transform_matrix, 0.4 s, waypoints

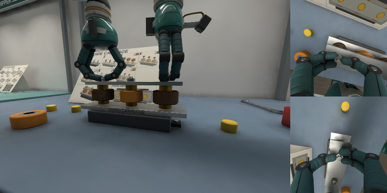R 426 44 101, 0 -1 -100, -98 -21 0, 6, tips 0 -13 129, 12 8 129, -12 12 131. L 426 215 101, 1 0 -100, 26 -97 0, 8, tips 0 14 129, 12 -11 130, -12 -11 130. Base. Camera 182 26 101, 95 27 -14, 27 -96 0
right matrix: 0.210 -0.978 0.003 0.426 -0.978 -0.210 -0.011 0.044 0.012 -0.001 -1.000 0.101; gripper: 0.006; thumb: 0.000 -0.013 0.129; index: 0.012 0.008 0.129; middle: -0.012 0.012 0.131
left matrix: 0.965 0.261 0.009 0.426 0.261 -0.965 0.001 0.215 0.009 0.001 -1.000 0.101; gripper: 0.008; thumb: 0.000 0.014 0.129; index: 0.012 -0.011 0.130; middle: -0.012 -0.011 0.130
base: 0.000 0.000 0.000

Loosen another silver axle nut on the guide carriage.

right matrix: 0.890 -0.456 -0.002 0.425 -0.456 -0.890 -0.011 0.044 0.004 0.010 -1.000 0.100; gripper: 0.000; thumb: 0.000 -0.007 0.125; index: 0.012 0.005 0.127; middle: -0.012 0.005 0.127
left matrix: 0.409 0.912 0.006 0.427 0.912 -0.409 -0.005 0.215 -0.002 0.008 -1.000 0.100; gripper: 0.000; thumb: 0.000 0.006 0.125; index: 0.012 -0.004 0.126; middle: -0.012 -0.005 0.127
